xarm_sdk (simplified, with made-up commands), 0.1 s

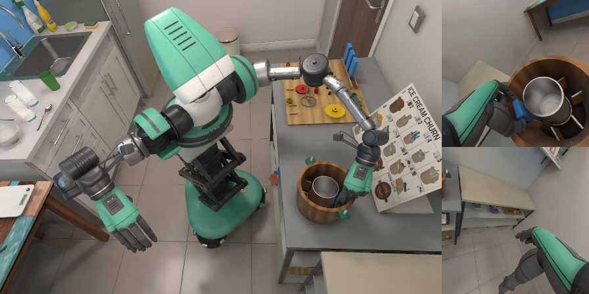R 348 -414 369, 0 0 -100, 100 -1 0, 96, tips 15 -12 123, 21 106 124, 4 106 125, -13 107 122, -28 104 102. L 629 164 136, 1 -2 -100, -33 94 -2, 29, tips 16 -17 124, 15 -77 125, 6 -45 63, -10 -43 56, -22 -42 51. Base. Camera 725 -352 1004, -52 31 -80, 65 75 -13
right.set_servo_cartesian([348.2, -413.8, 368.8, 179.9, -0.1, 89.5])
right.set_gripper_position(850)
right.move_thumb(15.0, -12.1, 123.1)
right.move_index(21.1, 105.7, 124.2)
right.move_middle(4.0, 106.3, 125.3)
right.move_ring(-12.5, 106.7, 121.6)
right.move_little(-28.2, 104.4, 102.2)
left.set_servo_cartesian([629.3, 163.9, 136.4, -178.6, 0.1, -160.5])
left.set_gripper_position(259)
left.move_thumb(15.7, -16.6, 124.5)
left.move_index(15.3, -77.0, 125.3)
left.move_middle(6.5, -44.6, 62.9)
left.move_ring(-10.3, -42.8, 55.9)
left.move_little(-22.1, -42.2, 50.7)
base.move(0.0, 0.0, 0.0)

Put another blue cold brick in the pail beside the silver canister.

right.set_servo_cartesian([348.2, -413.6, 368.8, 179.9, -0.1, 89.5])
left.set_servo_cartesian([629.5, 163.9, 140.5, -178.6, 0.2, -160.5])
left.set_gripper_position(267)
left.move_thumb(15.7, -16.0, 124.5)
left.move_index(15.3, -76.7, 125.3)
left.move_middle(6.5, -44.6, 63.9)
left.move_ring(-10.3, -42.8, 56.9)
left.move_little(-21.5, -41.8, 51.0)
base.move(0.0, 0.1, 0.0)
